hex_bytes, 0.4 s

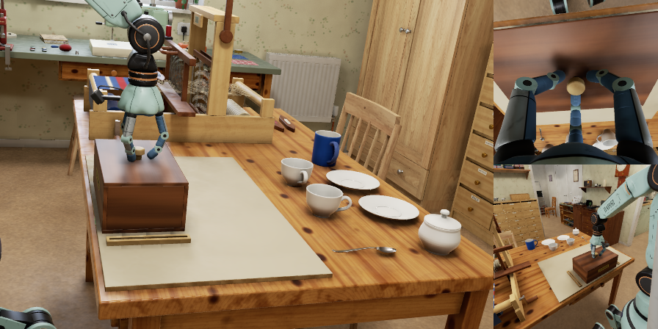R -192 389 1180, -1 100 0, 30 0 95, 38, tips 0 -27 147, 24 14 147, -23 13 147. Base. Camera 524, 4 31 95, 99 -12 0

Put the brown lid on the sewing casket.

8028017868008008008578007687ED8878487F277784E7EC800800800
